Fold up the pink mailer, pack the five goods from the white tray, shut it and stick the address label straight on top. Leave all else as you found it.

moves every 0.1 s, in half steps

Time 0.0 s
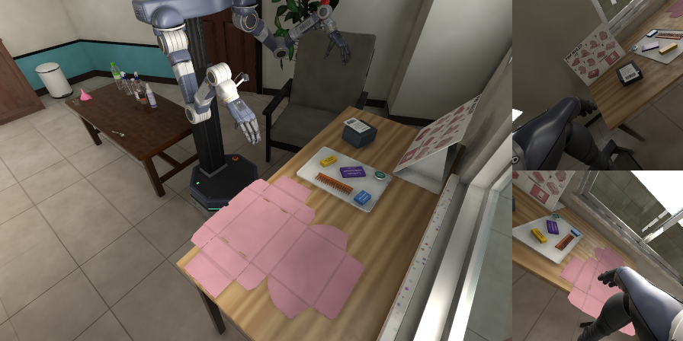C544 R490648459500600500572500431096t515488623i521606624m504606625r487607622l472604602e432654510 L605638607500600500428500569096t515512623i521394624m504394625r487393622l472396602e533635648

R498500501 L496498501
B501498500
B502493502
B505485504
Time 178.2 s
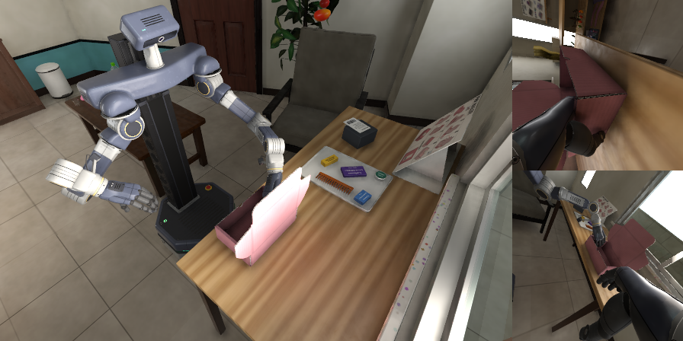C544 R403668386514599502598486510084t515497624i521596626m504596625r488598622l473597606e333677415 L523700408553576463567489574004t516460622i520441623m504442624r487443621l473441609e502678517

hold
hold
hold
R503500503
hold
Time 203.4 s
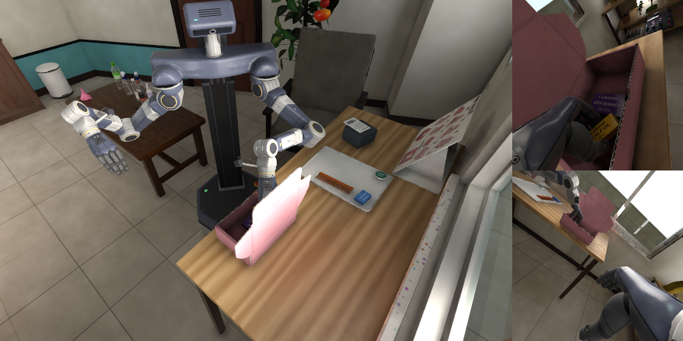C544 R364668438513598489574483435084t515497624i521596626m504596625r488598622l473597606e344677510 L506698403500600500495500600025t515476624i521436626m504437625r488439623l473440609e559669483

L501516502
hold
hold
L502500499500500500500
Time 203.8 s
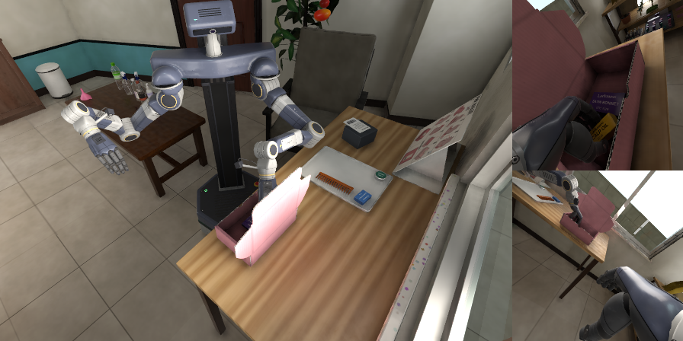C544 R364668438513598489574483435084t515497624i521596626m504596625r488598622l473597606e344677510 L506699403500600499495501600025t515476624i521436625m504437625r488438623l473440609e558670484

hold
L501500502
hold
Li500509497r500505498
L501498502500500500500
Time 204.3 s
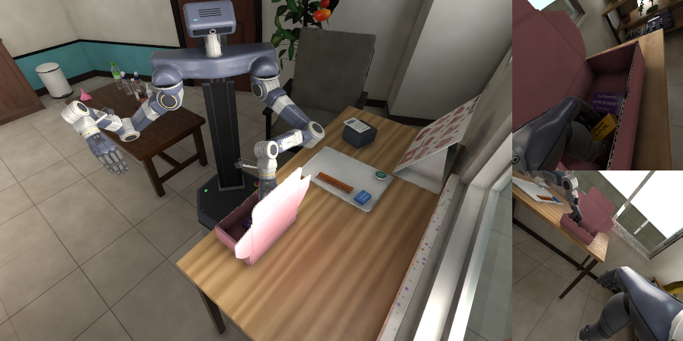C544 R364668438513598489574483435084t515497624i521596626m504596625r488598622l473597606e344677510 L506699403500600499495501600025t515476625i521436625m504437625r487439623l473440609e559670484

hold
hold
hold
hold
L501502502t499489498i500505499m500503499r500503499
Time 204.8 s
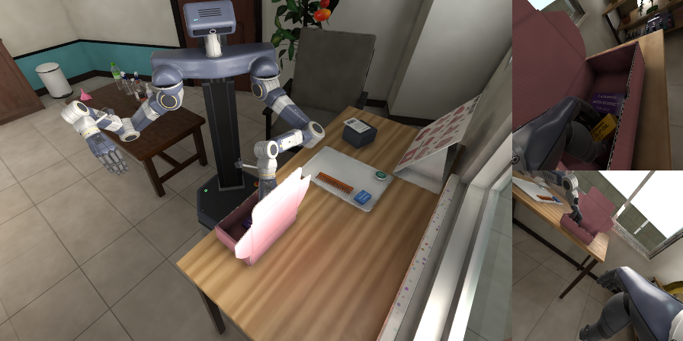C544 R364668438513598489574483435084t515497624i521596626m504596625r488598622l473597606e344677510 L506699403500600499495501600025t515476625i521436625m504437625r487439622l473440609e558670484

L501506504502500499500t500499500i500501500m500501500r500501500
L501508504t500501500i500499500m500499500r500499500l500498500
Lt500502500i500497500m500497500r500497500l500497500
Lt500503500i500496500m500496500r500496500l500495500
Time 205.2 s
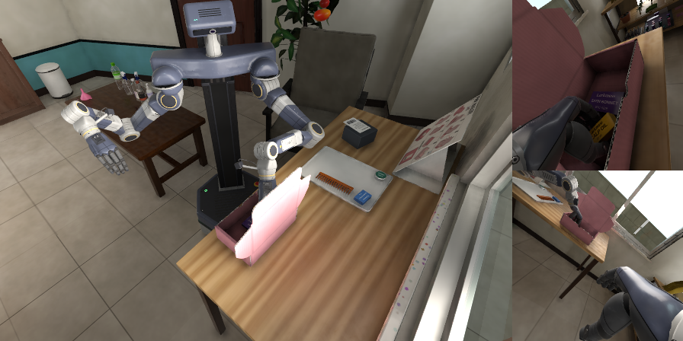C544 R364668438513598489574483435084t515497624i521596626m504596625r488598622l473597606e344677510 L506700403500600500495500600029t515479625i521434625m504436625r487438622l473439609e558670484

Lt500506500i500492500m500490500r500490500l500491500
Lt500512499i500485500m500484500r500481499l500482501
Lt500518499i500479500m500483500r500475499l499474499
Li500482500m500482500l499479498
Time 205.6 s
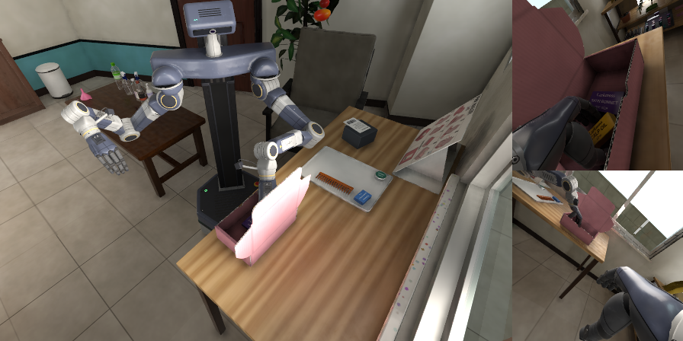C544 R364668438513598489574483435084t515497624i521596626m504596625r488598622l473597606e344677510 L506700403500600500495500600056t515490624i521419626m504420626r487418622l472419610e558670484

L501500502t500508500r501489499l500488498
Ll501496499
hold
L501498502l500499500
hold
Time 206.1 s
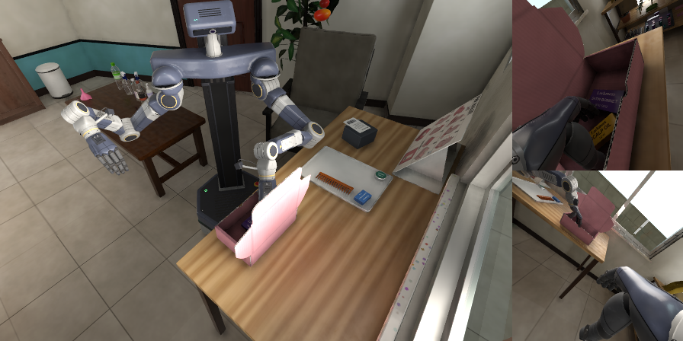C544 R364668437513598489574483435084t515497624i521596626m504596625r488598622l473597606e344677510 L506700403500600500495500600075t515498624i521408626m504408626r488407621l472407608e558670484

hold
hold
L501492502
L501480502
L502458501
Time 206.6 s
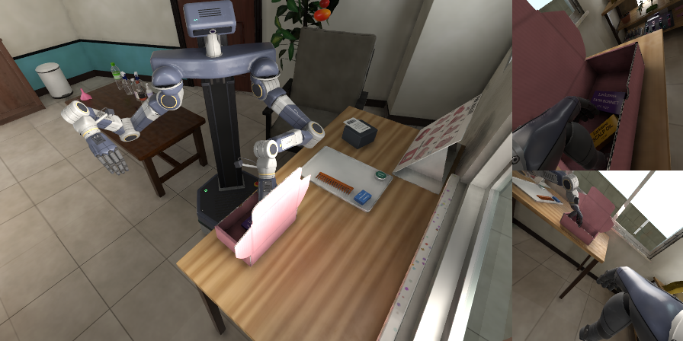C544 R364668437513598489574483435084t515497624i521596626m504596625r488598622l473597606e344677510 L505697403500600500495500600075t515498624i521408626m504408626r488407621l472407608e558669483

L502430501
L501412504e505452474
L504410507e506446476
L516424523e513462494
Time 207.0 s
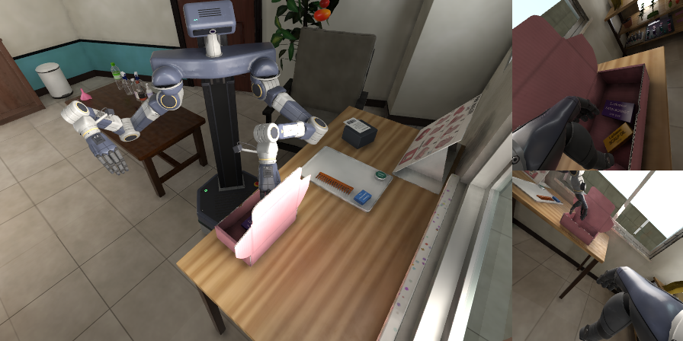C544 R364668437513598489574483435084t515497624i521596626m504596625r488598622l473597606e344677510 L506681404500600500495500600075t515498624i521408626m504408626r488407621l472407608e559660478

L538450550e529486525
L557476576e546510558
L570490593e551524582
L579498597e548530597
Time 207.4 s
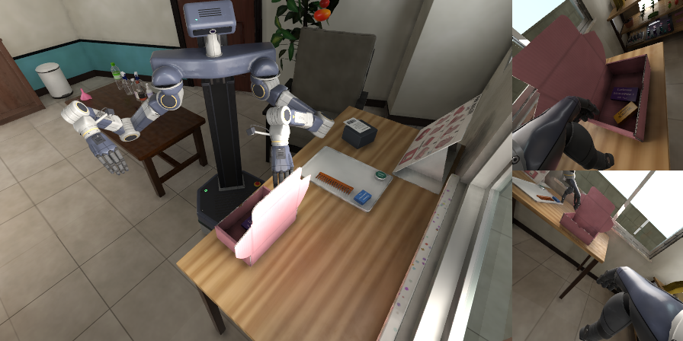C544 R364668438513598489574483435084t515497624i521596626m504596625r488598622l473597606e344677510 L519673421500600499494501600075t515498624i521408626m504408626r488407621l472407608e568661490

L589502586e540530603
L599502569e529528604
L610502550e520524598
L619504537e510518586
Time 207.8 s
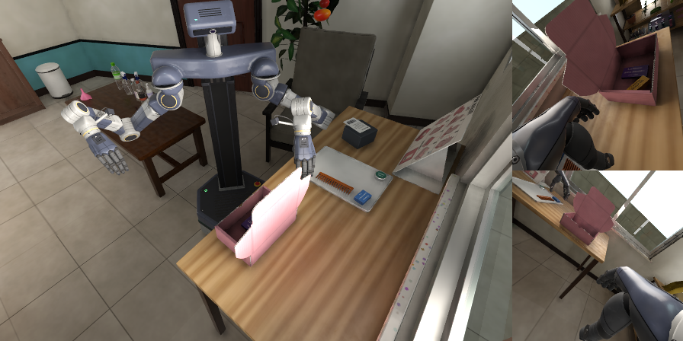C544 R364668438513598489574483435084t515497624i521596626m504596625r488598622l473597606e344677510 L542674435500600499495501600075t515498624i521408626m504408626r488407621l472407608e575667513

L626504529e505512575
L626504525e502506562
L625504525e501502551
L625502527e502498541
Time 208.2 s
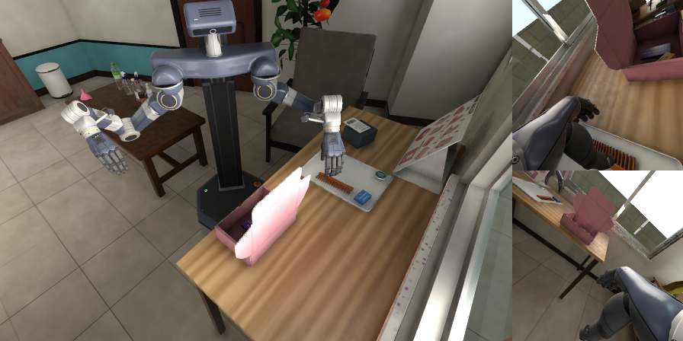C544 R364668438513598489574483435084t515497624i521596626m504596625r488598622l473597606e344677510 L570675440500600500495500600075t515498624i521408626m504408626r488407621l472407608e576669528

L625502527e504492530
L625502525e506488521
L625502525e509480512
L625502527e512474505
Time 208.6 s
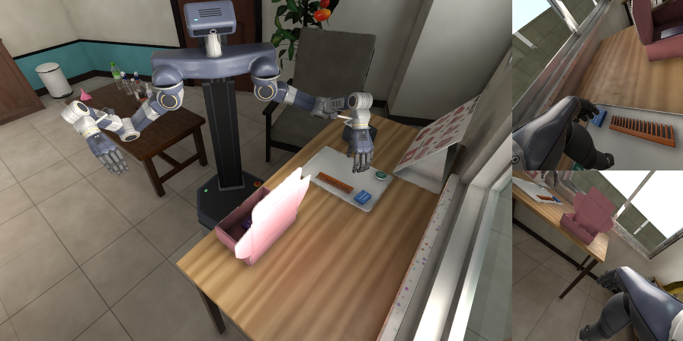C544 R365668438513598489574483435084t515497624i521596626m504596625r488598622l473597606e344677510 L598676445499600500495500600075t515498624i521408626m504408626r488407621l472407608e578666533

L623502526e514470496
L623502526e515464488
L623504526e517458477
L603516522e512466476
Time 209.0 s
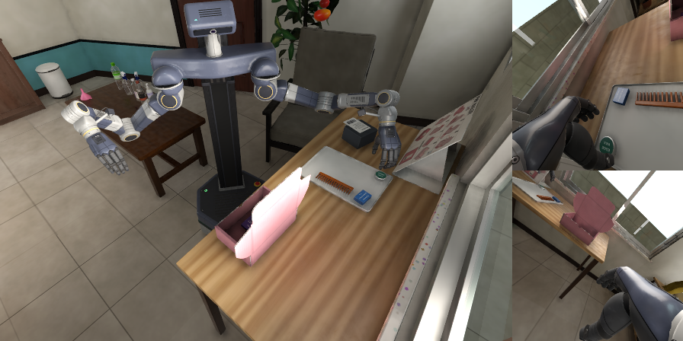C544 R365668438513598489574483435084t515497624i521596626m504596625r488598622l473597606e344677509 L623676450499600500495500600075t515498624i521408626m504408626r488407621l472407608e581658530

L564542514e502494483
L531546506e496510493
L509526502
hold
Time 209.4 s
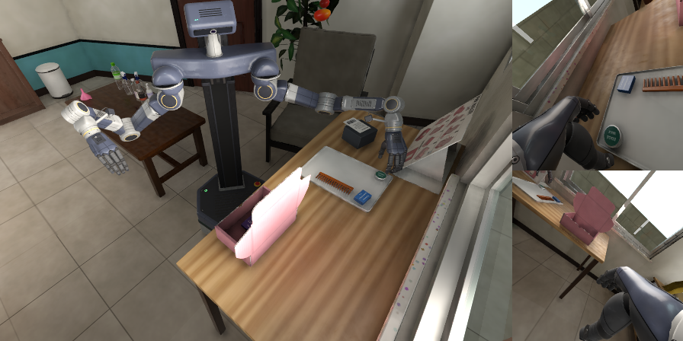C544 R365668438513598489574483435084t515497624i521596626m504596625r488598622l473597606e344677510 L632684452500600500495500600075t515498624i521408626m504408626r488407621l472407608e581657527

L499498502
hold
L500502494494500500500
L505510478483500498500
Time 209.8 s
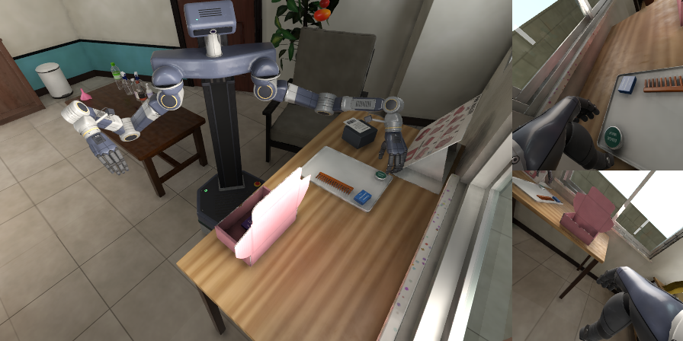C544 R365668438513598489574483435084t515497624i521596626m504596625r488598622l473597606e344677510 L633685450500600496495504600075t515498624i521408626m504408626r488407621l472407608e581658527

L508516469473500499500
L510520466468500498500
L508520469472500497500
L505518478481500499500
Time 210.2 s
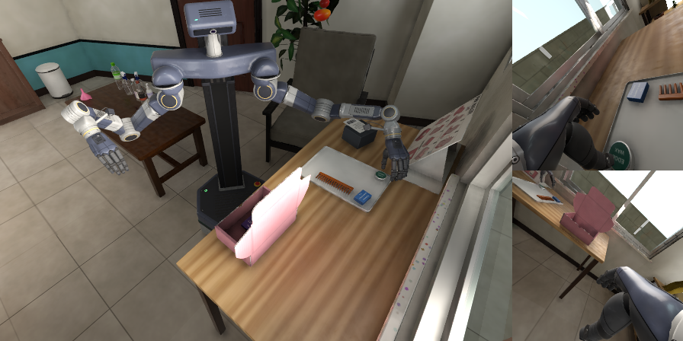C544 R365668438513598489574483435084t515497624i521596626m504596625r488598622l473597606e344677510 L635689442501597476495524597075t515498624i521408626m504408626r488407621l472407608e578665526

L503518487489500499500
L501518496496500499500
L498516501
L499516502
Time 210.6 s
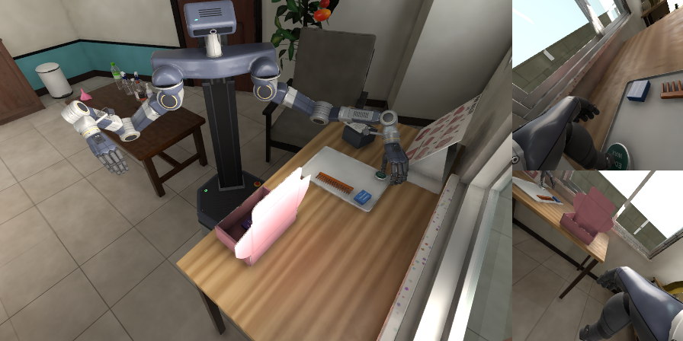C544 R365668438513598489574483435084t515497624i521596626m504596625r488598622l473597606e344677510 L635693441501596473495527596075t515498624i521408626m504408626r488407621l472407608e577668525

L499514502
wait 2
Lt501500500
L501506502
hold
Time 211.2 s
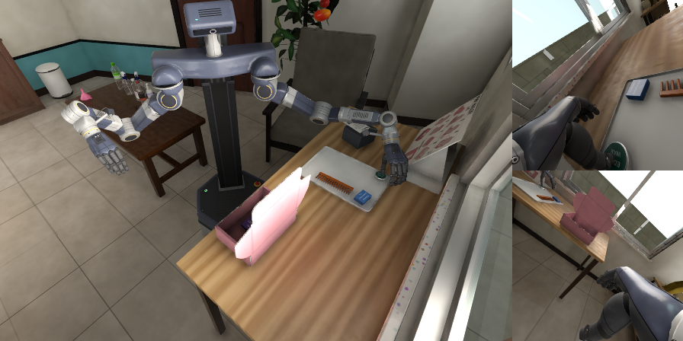C544 R364668438513598489574483435084t515497624i521596626m504596625r488598622l473597606e344677509 L635694441502596473495527596075t514498624i521408626m504408626r488407621l472407608e576669525

Lt501500500
L497504503
L489504505
L481504505t502501501
L477502506
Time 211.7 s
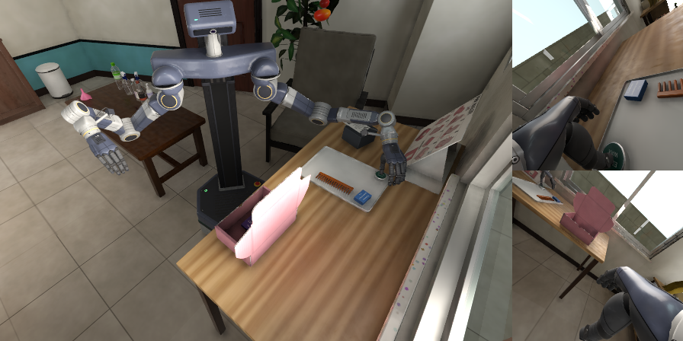C544 R365668438513598489574483435084t515497624i521596626m504596625r488598622l473597606e344677510 L633694441502596473495527596074t514497624i521408626m504408626r488407621l472407608e576670526

L475504507
L477504508t503502500
L477504508e491514519
L475504507e491514519
